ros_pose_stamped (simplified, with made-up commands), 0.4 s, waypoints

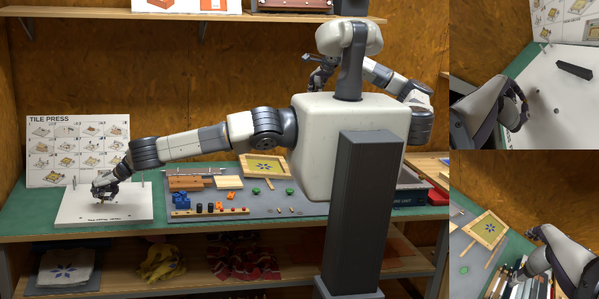R 612 -125 405, 0 0 -100, 100 0 0, 96, tips 15 -12 123, 21 106 124, 4 106 125, -13 107 122, -28 104 102. L 489 707 48, 3 16 -99, -26 -95 -16, 0, tips 18 -35 106, 19 -55 108, 7 -44 65, -10 -42 58, -22 -42 52. Base. Camera -1130 549 869, 92 -17 -36, -17 -99 4
right_pose: {position: {x: 0.6123, y: -0.1249, z: 0.4054}, orientation: {x: -0.707, y: -0.707, z: 0.000, w: 0.000}}
right_gripper: {position: 0.0960}
right_thumb: {thumb_x: 0.0149, thumb_y: -0.0120, thumb_z: 0.1231}
right_index: {index_x: 0.0211, index_y: 0.1056, index_z: 0.1242}
right_middle: {middle_x: 0.0039, middle_y: 0.1063, middle_z: 0.1253}
right_ring: {ring_x: -0.0125, ring_y: 0.1067, ring_z: 0.1216}
right_little: {little_x: -0.0282, little_y: 0.1043, little_z: 0.1022}
left_pose: {position: {x: 0.4889, y: 0.7068, z: 0.0483}, orientation: {x: -0.988, y: 0.134, z: -0.005, w: 0.081}}
left_gripper: {position: 0.0000}
left_thumb: {thumb_x: 0.0176, thumb_y: -0.0349, thumb_z: 0.1060}
left_index: {index_x: 0.0187, index_y: -0.0552, index_z: 0.1078}
left_middle: {middle_x: 0.0068, middle_y: -0.0445, middle_z: 0.0647}
left_ring: {ring_x: -0.0102, ring_y: -0.0419, ring_z: 0.0579}
left_little: {little_x: -0.0221, little_y: -0.0416, little_z: 0.0522}
base: {forward: 0.0000, left: 0.0000, turn_left: 0.000}

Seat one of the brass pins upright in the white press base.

right_pose: {position: {x: 0.6125, y: -0.1248, z: 0.4057}, orientation: {x: -0.707, y: -0.707, z: 0.000, w: 0.000}}
left_pose: {position: {x: 0.5093, y: 0.7177, z: 0.0447}, orientation: {x: -0.984, y: 0.075, z: -0.150, w: 0.051}}
left_gripper: {position: 0.0006}
left_thumb: {thumb_x: 0.0177, thumb_y: -0.0381, thumb_z: 0.1044}
left_index: {index_x: 0.0186, index_y: -0.0521, index_z: 0.1060}
left_middle: {middle_x: 0.0068, middle_y: -0.0445, middle_z: 0.0649}
left_ring: {ring_x: -0.0104, ring_y: -0.0419, ring_z: 0.0580}
left_little: {little_x: -0.0218, little_y: -0.0416, little_z: 0.0522}
base: {forward: 0.0000, left: 0.0001, turn_left: 0.000}
